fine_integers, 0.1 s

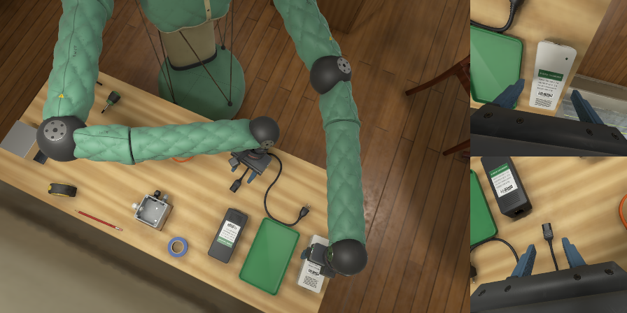R 770 -40 66, 23 -35 -91, -84 -55 0, 52. L 1102 81 71, 10 -9 -99, 68 74 0, 92. Camera 967 -141 1041, -26 10 -96, 34 94 0
77021,-4008,6627,25379,-13679,5640,5192,110230,8112,7076,10934,28062,-737,9201

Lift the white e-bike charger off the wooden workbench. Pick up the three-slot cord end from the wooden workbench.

77636,-4976,3971,25376,-13687,5659,3992,110418,7884,4376,10818,28121,-722,8801
